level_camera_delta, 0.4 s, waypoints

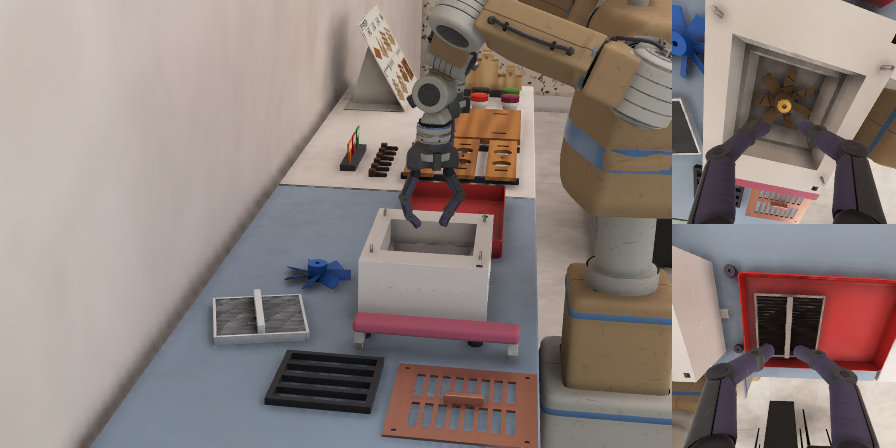R 230 622 2067, 0 100 0, 16 0 99, 22, tips 0 -20 146, 0 19 146. L 171 644 1772, 0 100 0, 99 0 14, 32, tips 0 25 146, 0 -24 146. Base. Camera 1576, 0 35 94, 100 0 0

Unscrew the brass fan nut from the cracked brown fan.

R500500500500500500501t500499500i500500500 L500576500500526500501t500500500i500499500 B500500500
